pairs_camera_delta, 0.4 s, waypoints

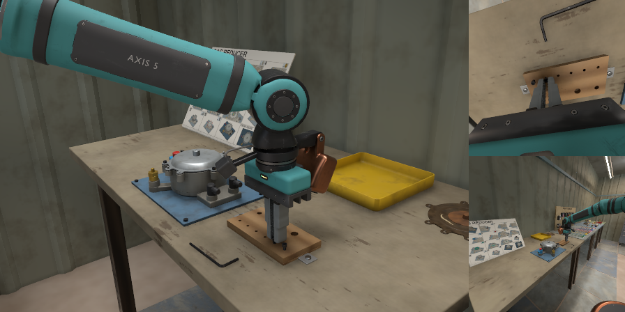R 71 127 675, 5 94 33, -57 -25 78, 7. Base. Camera 383, -5 -94 -34

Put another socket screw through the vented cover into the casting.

position x=+0 y=-5 z=-2 grip=-3 | base forward=+0 left=+0 turn_left=+0.0
